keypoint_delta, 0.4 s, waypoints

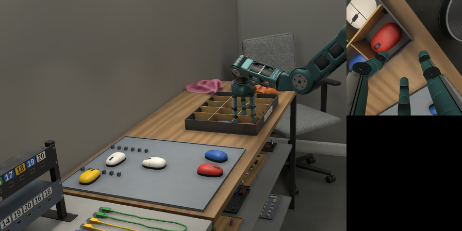R 247 604 1712, 5 100 8, -11 8 -99, 64, tips 0 -41 160, 34 20 164, -35 20 164. Base. Camera 701, -2 32 95, 100 7 0

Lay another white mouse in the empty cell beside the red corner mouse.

R499500500500501495501500504t500501500i501500500m500499500 B613510609
